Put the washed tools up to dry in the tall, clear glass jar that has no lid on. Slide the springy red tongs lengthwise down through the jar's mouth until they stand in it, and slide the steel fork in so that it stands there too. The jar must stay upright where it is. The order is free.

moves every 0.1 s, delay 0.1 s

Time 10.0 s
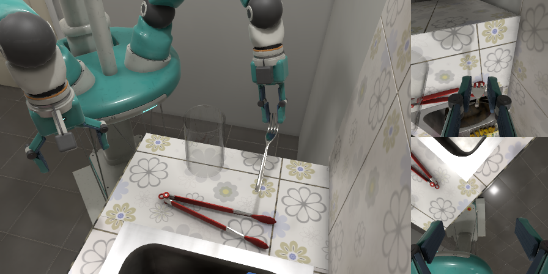C545 R438616352500600500414500450096e394566409 L535630398517593468588471461023e501560483

L476464499509512489500
L477465499509512489500
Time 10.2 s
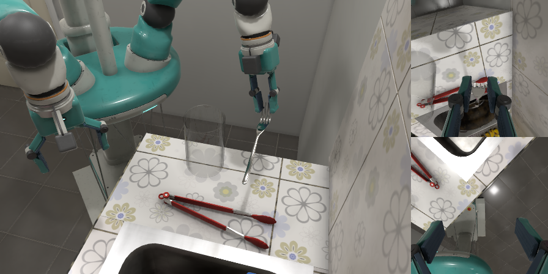C545 R438616352500600500414500450096e394566409 L529622398522594473581467452023e497557482

L477466499509511489500
L477467499509511489500
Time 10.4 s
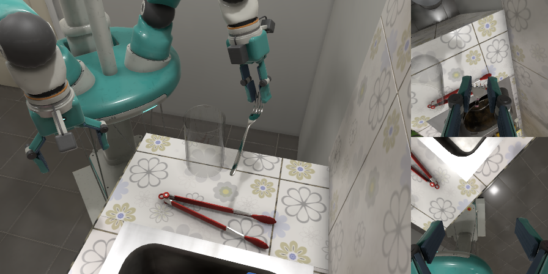C545 R438616352500600500414500450096e394566409 L524615398528593477573464442023e493555481

L477468499509512489500
L478470499509512490500
